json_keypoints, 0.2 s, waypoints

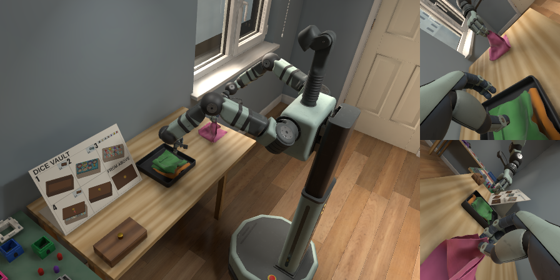R 534 -43 123, 1 33 -95, 9 94 32, 0, tips 14 35 103, 20 46 104, 4 45 104, -8 36 47. L 518 292 143, 3 -8 -100, -34 94 -9, 40, tips 13 -13 104, 20 -66 105, 5 -66 105, -9 -33 55. Base. Camera -263 1276 1194, 41 -67 -62, -82 -57 8
{"right": {"points": [532.1, -81.8, 236.9, 532.6, -52.2, 120.2, 534.5, -33.4, 126.6], "thumb": [13.7, 35.1, 102.7], "index": [19.9, 46.3, 104.4], "middle": [4.3, 45.3, 104.0], "ring": [-8.3, 36.3, 46.5]}, "left": {"points": [514.3, 301.4, 262.2, 507.8, 319.8, 140.1, 528.4, 263.7, 145.3], "thumb": [12.5, -13.2, 104.4], "index": [19.9, -65.9, 105.4], "middle": [5.3, -65.7, 105.5], "ring": [-8.6, -33.5, 55.4]}, "base": [0.0, 0.0, 0.000]}

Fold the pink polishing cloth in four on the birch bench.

{"right": {"points": [532.1, -79.5, 236.1, 532.6, -49.8, 119.4, 534.5, -31.0, 126.0], "thumb": [14.8, 45.9, 98.2], "index": [18.6, 40.2, 101.9], "middle": [4.3, 41.3, 101.8]}, "left": {"points": [514.2, 301.1, 262.4, 507.7, 319.5, 140.2, 528.3, 263.4, 145.4], "thumb": [12.6, -13.0, 104.4], "index": [19.8, -65.9, 105.4], "middle": [5.3, -65.1, 105.4], "ring": [-8.6, -33.4, 55.4]}}
